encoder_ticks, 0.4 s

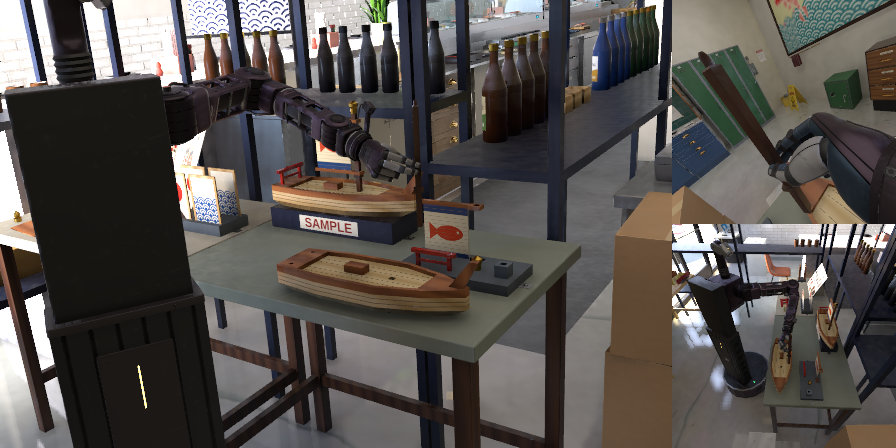R joints 95 43 106 116 12 1 -21, -108 -600 289, -46 -78 -42, -86 51 0, 8, tips 13 26 105, 20 46 106, 6 47 105, -9 36 47, -18 35 43. Torso joints 703. Base. Camera -1334 80 629, 88 -36 -30, -40 -91 -8
3131,2534,3258,3371,2183,2056,1804,8,13,26,105,20,46,106,6,47,105,-9,36,47,-18,35,43,703,0,0,2048

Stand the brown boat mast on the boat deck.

3019,2492,3356,3289,2245,2355,1911,0,16,38,102,18,38,103,5,42,103,-9,37,47,-18,35,42,703,0,0,2048
